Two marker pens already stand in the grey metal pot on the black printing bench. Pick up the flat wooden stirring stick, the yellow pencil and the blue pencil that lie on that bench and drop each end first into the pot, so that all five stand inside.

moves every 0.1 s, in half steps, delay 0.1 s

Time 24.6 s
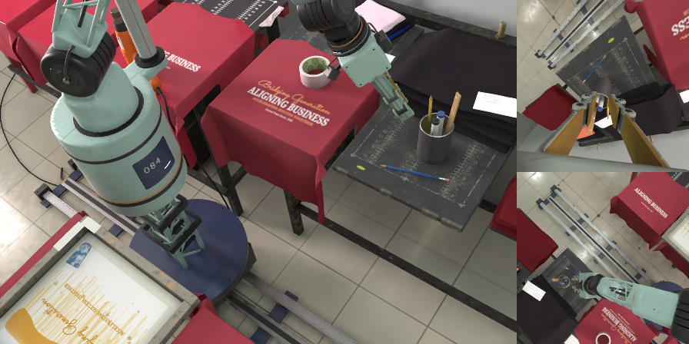C552 R544736466544590498486509599032e446559478

R484510498489512507500
R487508494487512504500
R489510495486514500500
R489512493486514498500
R489514493484516496500
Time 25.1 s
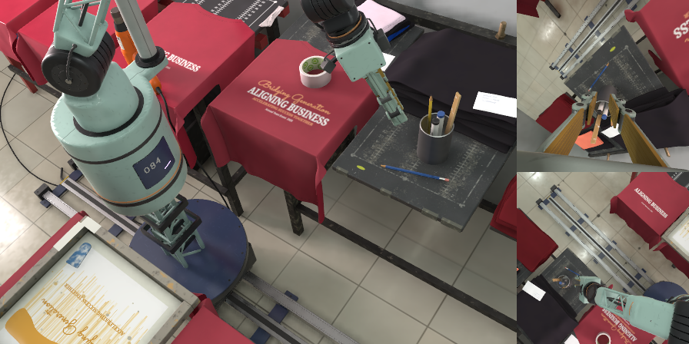C552 R540738464541590485496518598032e448559483

R487516492483518494500
R485520492481518490500
R483522490484516486500
R485524494488516484500
R485526492490516481500
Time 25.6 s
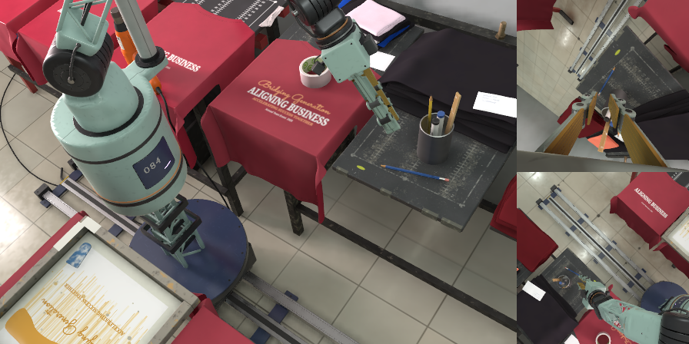C552 R537743462546583467513530594032e454564491

R485528492497514477500
R487530492503512474500
R489530493512512471500
R491532495518512472500
R491538495524512473500
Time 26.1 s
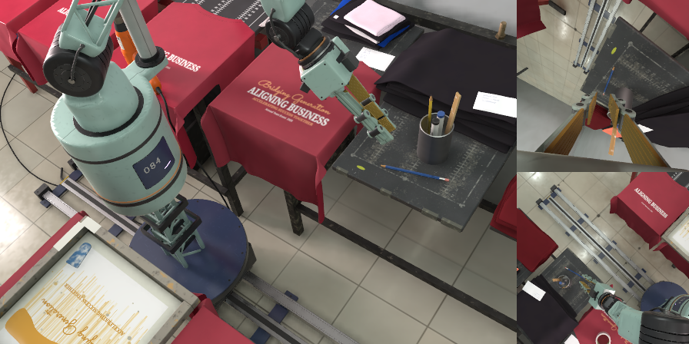C552 R533751460560572466531519593032e466573490

R490542497527512475500
R492546497522508483500
R494544497513504494500
R496530498
hold
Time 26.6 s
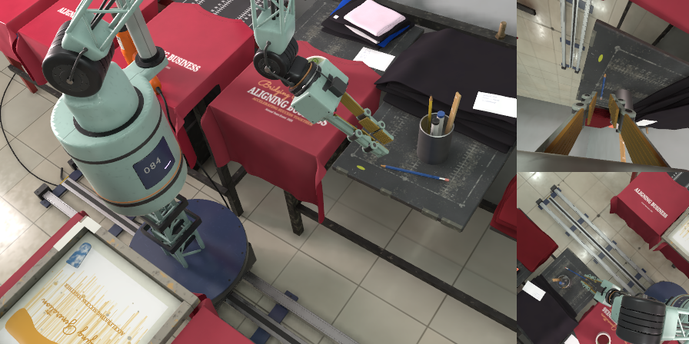C552 R532761460567569472538500592032e477585483

hold
hold
R513524494
R526546489
R530556488
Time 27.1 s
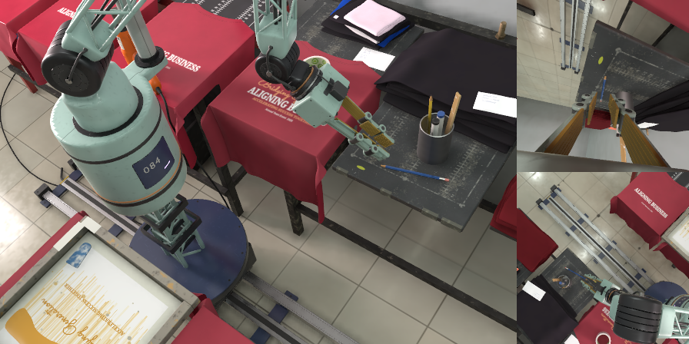C552 R535768458566569472538500592032e481589482

R521550493
R513540494
R510534497
R504520499502500500500
R502510500502500500468
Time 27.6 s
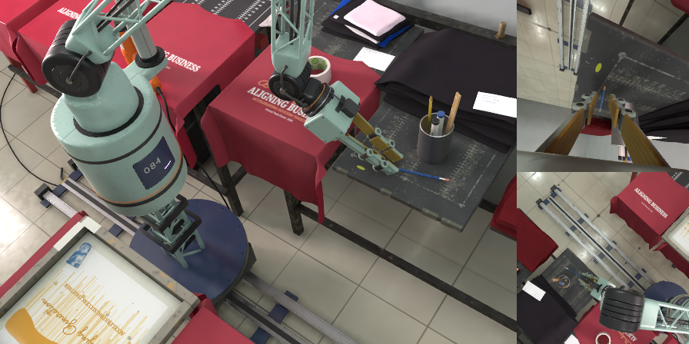C552 R538776457566569472538500592032e489600480

R500506498
R500504500
R500504500
hold
hold
